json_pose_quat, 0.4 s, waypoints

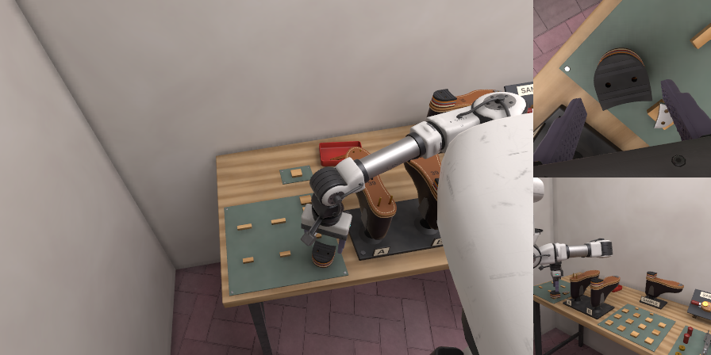R 492 259 74, 0 0 -100, 31 95 0, 74. Base. Camera 27 314 814, 69 11 -72, 7 -99 -9
{"arm": {"position": [0.492, 0.259, 0.074], "rotation": [0.002, 0.158, 0.987, 0.000], "gripper": 0.074}, "base": [0.000, 0.000, 0.000]}

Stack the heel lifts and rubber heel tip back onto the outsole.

{"arm": {"position": [0.491, 0.260, 0.028], "rotation": [0.003, 0.158, 0.987, 0.001]}}
